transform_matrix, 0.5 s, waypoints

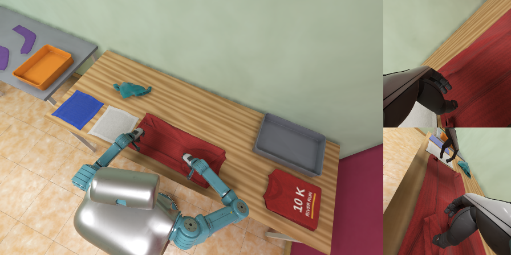R 413 -94 62, -2 -4 -100, 51 86 -4, 59, tips 15 9 125, 21 83 125, 4 82 125. L 424 267 73, 5 1 -100, -100 -8 -5, 29, tips 15 -25 124, 21 -69 126, 4 -69 125. Base. Camera 77 -178 1296, 43 13 -90, 44 -90 8
right matrix: -0.860 0.509 -0.018 0.413 0.509 0.860 -0.035 -0.094 -0.002 -0.040 -0.999 0.062; gripper: 0.059; thumb: 0.015 0.009 0.125; index: 0.021 0.083 0.125; middle: 0.004 0.082 0.125
left matrix: 0.082 -0.995 0.051 0.424 -0.997 -0.082 0.005 0.267 -0.001 -0.051 -0.999 0.073; gripper: 0.029; thumb: 0.015 -0.025 0.124; index: 0.021 -0.069 0.126; middle: 0.004 -0.069 0.125
base: 0.000 0.000 0.000

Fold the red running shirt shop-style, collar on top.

right matrix: -0.746 0.666 -0.003 0.414 0.666 0.745 -0.021 -0.124 -0.012 -0.017 -1.000 0.062; gripper: 0.036; thumb: 0.015 0.017 0.125; index: 0.021 0.071 0.126; middle: 0.004 0.069 0.125
left matrix: 0.083 -0.996 0.042 0.420 -0.997 -0.082 0.006 0.261 -0.002 -0.043 -0.999 0.072; thumb: 0.015 -0.024 0.125
